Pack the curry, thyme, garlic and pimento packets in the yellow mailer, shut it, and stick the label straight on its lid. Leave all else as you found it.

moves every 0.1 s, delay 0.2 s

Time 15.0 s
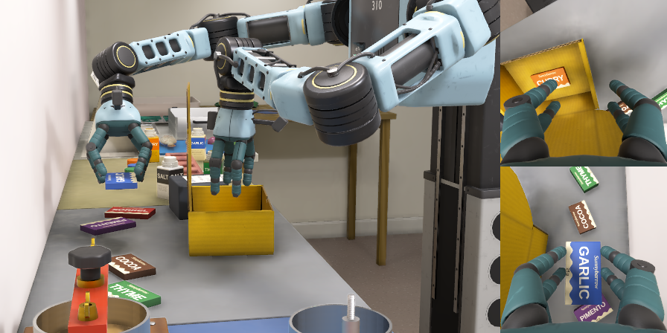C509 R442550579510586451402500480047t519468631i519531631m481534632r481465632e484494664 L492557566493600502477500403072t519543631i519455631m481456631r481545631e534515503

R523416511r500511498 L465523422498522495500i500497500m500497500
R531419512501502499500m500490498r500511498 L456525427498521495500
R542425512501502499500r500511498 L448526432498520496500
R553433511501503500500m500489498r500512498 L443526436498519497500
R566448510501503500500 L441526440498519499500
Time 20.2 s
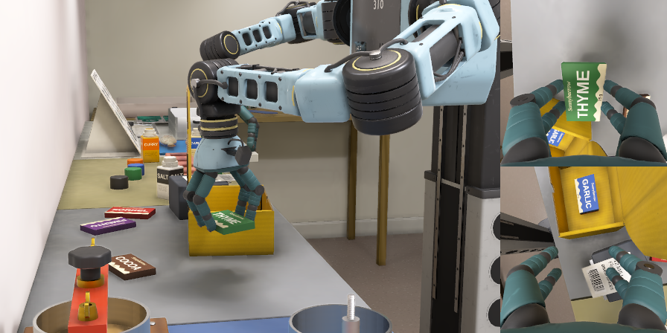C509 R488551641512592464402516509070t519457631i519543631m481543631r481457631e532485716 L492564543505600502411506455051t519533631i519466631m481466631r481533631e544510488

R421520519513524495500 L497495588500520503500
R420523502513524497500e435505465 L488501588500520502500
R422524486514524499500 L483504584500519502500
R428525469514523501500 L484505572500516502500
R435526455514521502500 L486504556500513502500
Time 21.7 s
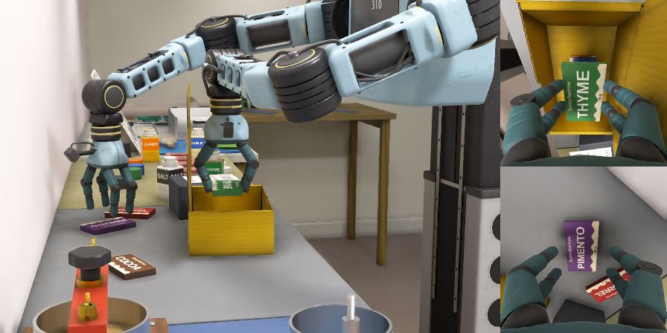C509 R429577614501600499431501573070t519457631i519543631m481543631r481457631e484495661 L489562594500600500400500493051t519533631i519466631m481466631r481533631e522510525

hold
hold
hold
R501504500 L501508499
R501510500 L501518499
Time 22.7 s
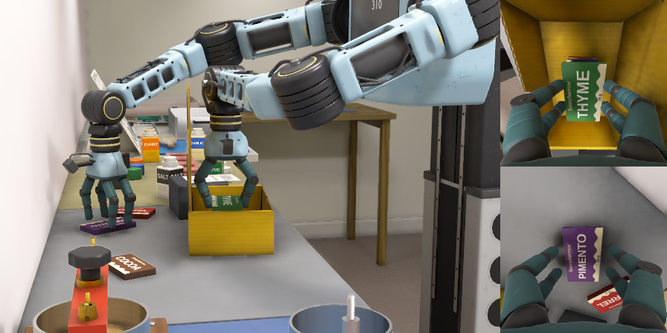C509 R428584613500600500431500573064t519460631i519540631m481540631r481460631e484499656 L489573594500600500400500493051t519533631i519466631m481466631r481533631e524514526

R502502499i500495500m500495500r500505500 L502514500t500501500i500499500m500499500r500501500
Rt500505500i500495500m500495500r500505500 Lt500503500i500497500m500497500r500503500
Rt500505500i500495500m500495500 Lt500505500i500495500m500495500r500505500
Rt500505500m500500499r500501500 Lt500509500i500491500m500491500r500509500
Rt500502500m500497500r500503500 Lt500507500i500493500m500493500
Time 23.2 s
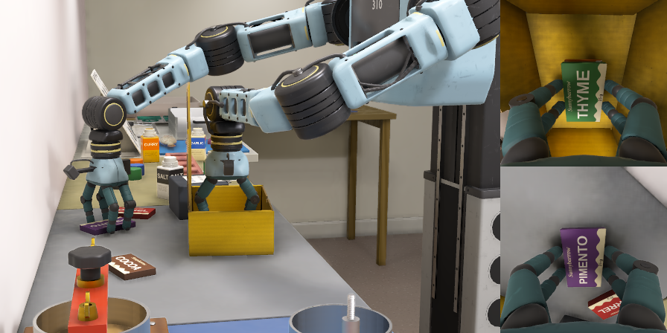C509 R428585612500600500431500573055t519464631i519535631m481535631r481465631e484500656 L489579594500600500400500493057t519537631i519463631m481463631r481536631e525517527

Rt500506499i500490499m500490499r500510499 L501495499t500504500m500496500r500505500
R501498501t500510498i500483497m500482497r500517497 L501491498
R502488502500499500500t500511498i500482496m500482496r500518496 L502484497
R504473505 L503479496t500493500i500506500m500506500r500494500
R508453512499497499500i500483497e499472528 L506473494t500487500i500512500m500512500r500488500
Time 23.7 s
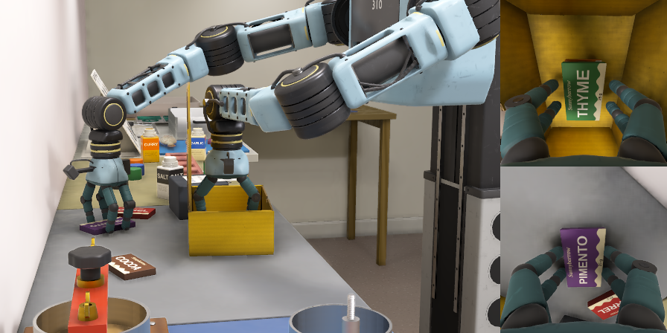C509 R428585613500600500431500573051t519466631i519534631m481534631r481467631e484500656 L489578594499600500400499493070t519543631i519457631m481457631r481543631e525517527

R514437520499495498500m500483497 L508468491t500487500i500512500
R520427529498492498500 L509465486501500500500t500488500i500512500m500512500r500488500
R526423534498490497500 L510465481502500500500t500488500i500512500m500512500r500488500
R532423537497488497500 L510469476503500499500t500488500i500512500m500512500r500488500
R538425538498487497500 L509474473504500498500t500496500
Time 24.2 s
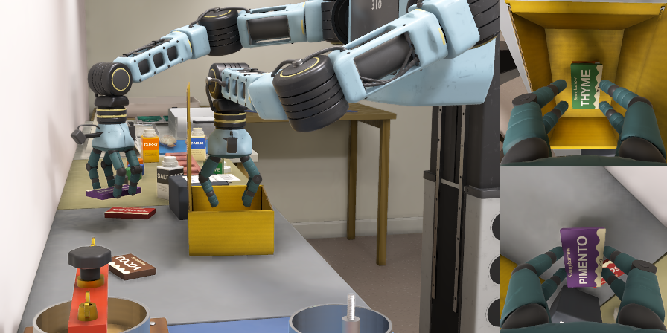C509 R432566619501600498427502569051t519466631i519533631m481534631r481467631e485490668 L491567591499600500400499493042t519528631i519470631m481470631r481531631e524513522

R545428537498486497500e531475552 L508481468505500495500t500497499i500507498m500507498r500493498
R552433535499485497500e535478549 L507486465506499494500t500497500i500505500m500505500r500495500
R562440528499484498500 L505492460507499492500t500497500i500504499m500505499r500495499
R571450521500483499500 L504495458508498491500t500494498i500509497m500509497r500491497
R580463509501481501500 L504499455509498490500t500499500i500502500m500502500r500498500
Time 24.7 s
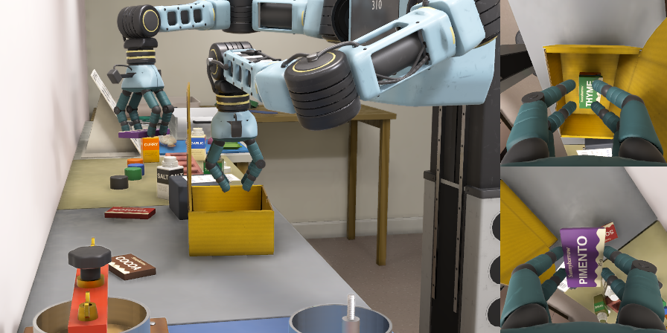C509 R447538633503600496416505554051t519466631i519533631m481534631r481467631e495479690 L494558580503600507400504492020t519518631i519482631m481482631r481519631e527511510

R585478498502481501500 L504500455510498490500t500496499i500507498m500507498r500493498
R584495483503480502500 L505500456510498491500t500501501i500499501m500499501r500501501
R577511470503480502500 L506499459509498492500t500502501i500496501m500496501r500503501
R562528456502480502500e480498483 L507498463508498493500i500495502r500505502
R546541446502480501500e462497465 L507498469507498494500m500496501
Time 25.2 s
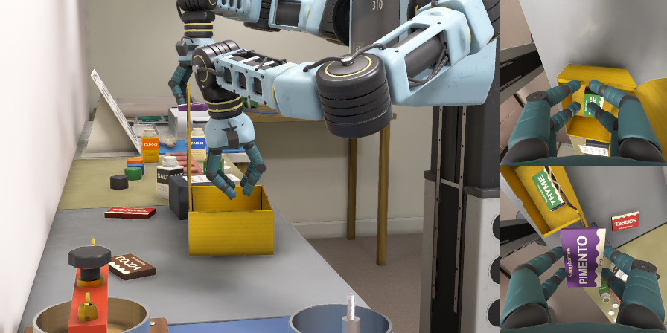C509 R480528633500600498405501530051t519466631i519533631m481534631r481467631e509478704 L496557562516596521402518491013t519516630i519486630m481487630r481513630e539512494

R529551438501481500500 L506497475505499496500e515495483
R515557435500482499500 L505498481504499497500
R505558434499484499500 L504498488
R499557436499485500500
R497550445499488500500
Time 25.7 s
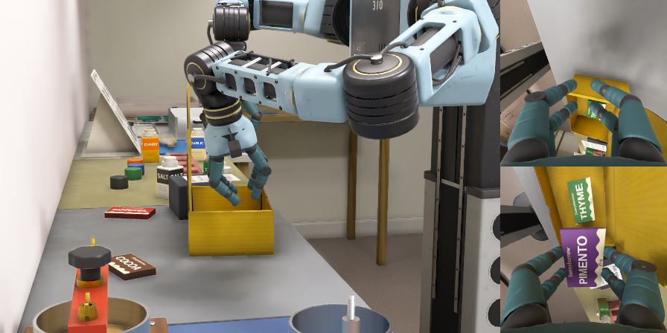C509 R491546611500600501400500506051t519466631i519533631m481534631r481467631e492479686 L498556552521593528404525491018t519517631i519483631m481483631r481517631e545511488

R496540456499490500500 L501499500
R497525472
L501499501
hold
hold
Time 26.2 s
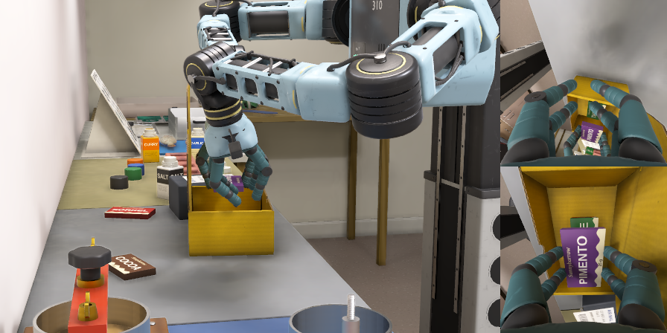C509 R489561595501600501400501493051t519466631i519533631m481534631r481467631e484485668 L498556552522593529404525491018t519517631i519483631m481483631r481517631e545511487

hold
R501500500
hold
hold
hold
R501500501
L501500501
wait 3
R501513500
R501527500
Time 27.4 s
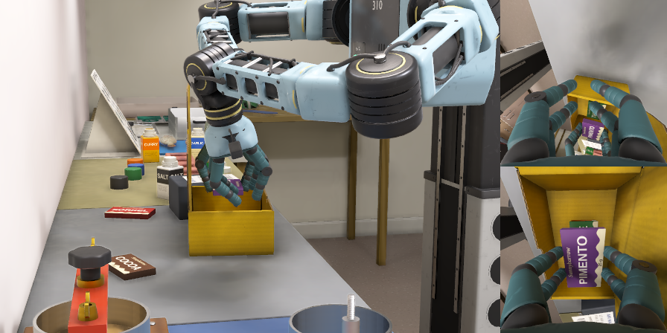C509 R489562595500600500400500493051t519466631i519533631m481534631r481467631e484486668 L498556552522593529404525491018t519517631i519483631m481483631r481517631e545511487

R501538500
R501539501t500507499i500488498m500487498r500513498e500518493
R501530501t500502500i500496500m500496500r500504500e500513495
R501519501t500499500i500501500m500501500r500499500e500507496
R501509501t500497500i500503500m500503500r500497500
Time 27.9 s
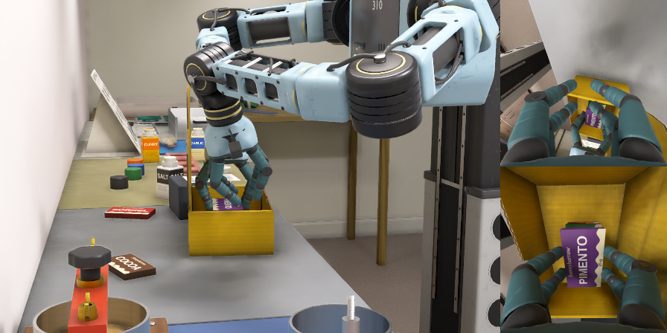C509 R489574594500600501400501493052t519466631i519534631m481534631r481466631e484492665 L498556552522593529404525491018t519517631i519483631m481483631r481517631e545511487

Rt500495500i500505500m500505500r500495500
Rt500491500i500509500m500509500r500491500
R501498500t500493500i500507500m500507500
R502489501499498500500t500496500m500504500r500495500
R504476504498495500500t500507500i500493500m500493500r500507500
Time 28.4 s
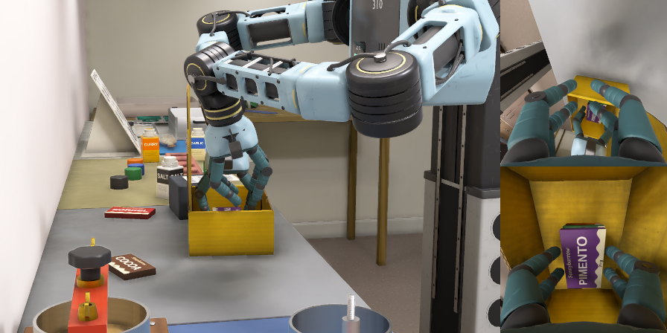C509 R489576595500600500400500493068t519457631i519542631m481542631r481458631e484492665 L498556552522593529404525491018t519517631i519483631m481483631r481517631e545511488

R509458511495487499500t500512500i500488500m500488500r500512500
R514444519493478498500t500512500i500488500m500488500r500512500
R517438529490468497500t500512500i500488500m500488500r500512500 L501499501
R517438536488460498500t500512500i500488500m500488500r500512500
R513445540487456498500t500512500i500488500m500488500r500512500
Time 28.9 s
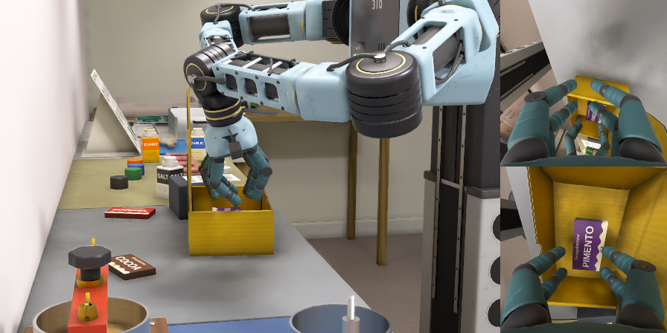C509 R492563598501600495402500479048t519468631i519532631m481532631r481468631e486488672 L498556552522593529404525491018t519517631i519483631m481483631r481517631e545511487

R507452541487455499500t500502499i500497499m500497499r500503499
R501460540487456500500t500505499i500491498m500491498r500509498
R495466539488457501500t500501500i500498499m500498499r500502499
R489471538488458502500t500506499i500492498m500492498r500508498
R485474538489459503500t500503501i500498501m500498501r500502501
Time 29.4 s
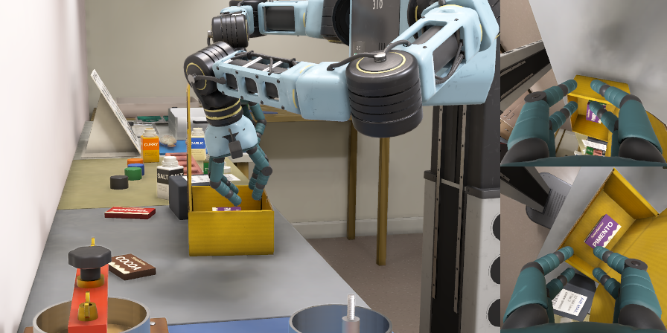C509 R495542614510597479433492426022t519480630i519519630m481519630r481481630e504482700 L498556552522593529404525491018t519517631i519483631m481483631r481517631e545511488

R480477537488460504500t500502500i500496500m500496500r500504500
R477479537488460504500t500500501i500501501m500501501r500499501
R473483536488459505500t500503499i500496499m500496499r500504499
R470485535487458506500t500500501i500502501m500501501r500499501
R467489533486457507500
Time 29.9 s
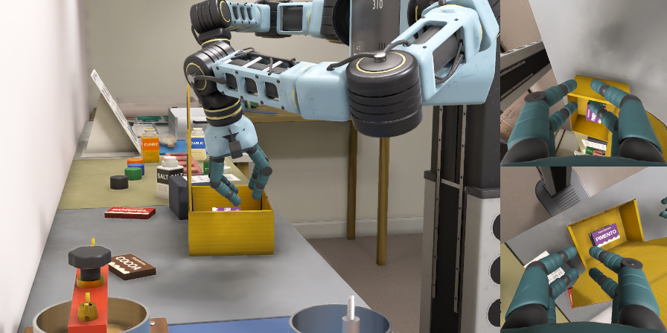C509 R488534627518594472476477406016t519483631i519516630m481516630r481484630e515482708 L498556552522593529404525491018t519517631i519483631m481483631r481517631e545511488

R464492530486457508500t500498501
R462497526485457509500
R460501521484456509500e481497489 Le498500501
R458507514483455510500
R457513507482455511500
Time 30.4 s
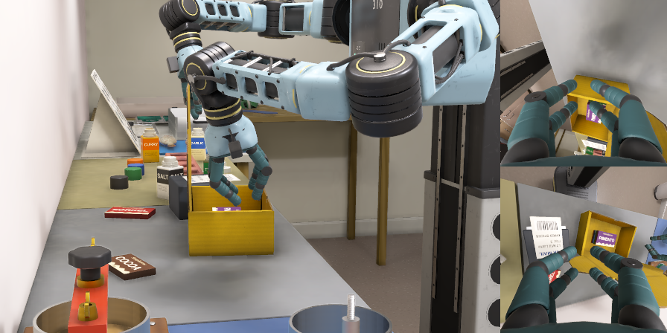C509 R473530639527590466537458417018t519483632i519517631m481516631r481484631e515483709 L498556552522593529404525491018t519517631i519483631m481483631r481517631e545511488

R455519499481455513500
R455525492481455514500
R456529486480456514500
R458532482481458514500
R464529482483465512500e466511459
